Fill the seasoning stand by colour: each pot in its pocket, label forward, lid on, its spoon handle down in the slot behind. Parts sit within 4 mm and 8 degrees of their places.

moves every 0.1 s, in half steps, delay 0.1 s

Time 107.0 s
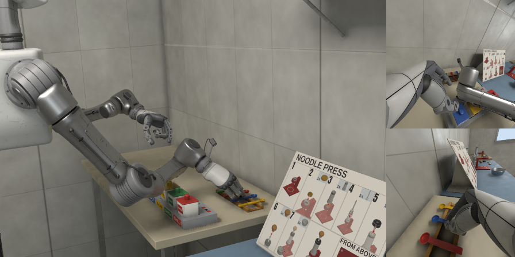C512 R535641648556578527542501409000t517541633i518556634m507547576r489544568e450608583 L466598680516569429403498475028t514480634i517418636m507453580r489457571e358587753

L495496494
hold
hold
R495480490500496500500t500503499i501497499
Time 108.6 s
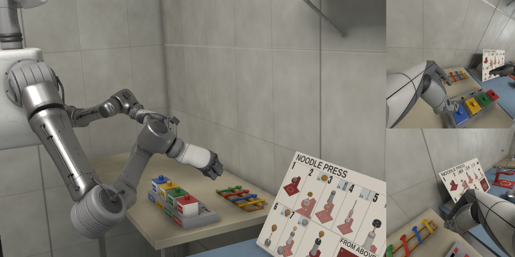C512 R510607605537573558584501445000t517540634i518561635m507547580r489543571e435596509 L466598679516569429403498476028t514480634i517418636m507453580r489457571e358587753

R451452411505466497500
R452462415505468497500
R458476425503472497500
R472500452502482499500e443434448
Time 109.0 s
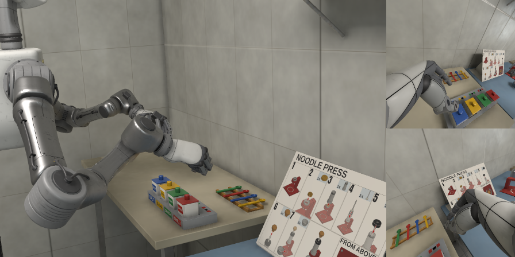C512 R501599589525570567594501465000t517540634i518561635m507547580r489543571e422578488 L466598679516569429403498476028t514480634i517418636m507453580r489457571e359587753

R487520480502492499500e468482482
R495518494e486504498
Re495506503
hold
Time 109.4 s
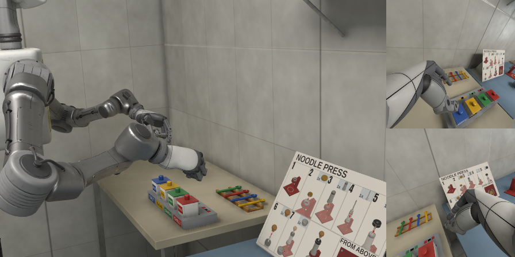C512 R497601583519569570596500473000t517540634i518561635m507547580r489544571e413570481 L466598679516569430403498475028t514480634i517418636m507453580r489457571e359587753

hold
hold
hold
R499500502
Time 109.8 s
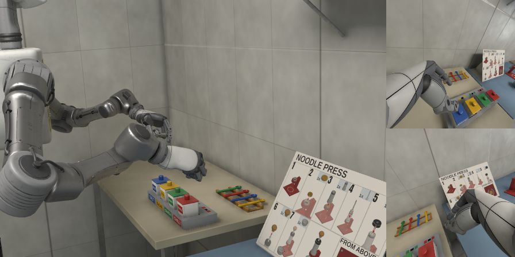C512 R497601582519569570596500473000t517540634i518561635m507547580r489544571e413570481 L466598679516569430403498476028t514480634i517418636m507453580r489457571e359587753

hold
R498498501
hold
hold
B500501499
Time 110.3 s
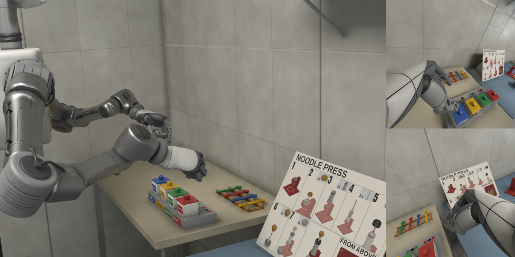C512 R497601583520569570596500473000t517540634i518561635m507547580r489544571e413570481 L466598679516569430403498476028t514480634i517418636m507453580r489457571e359587753

B499507493
B497519482
B495534469
B493546459
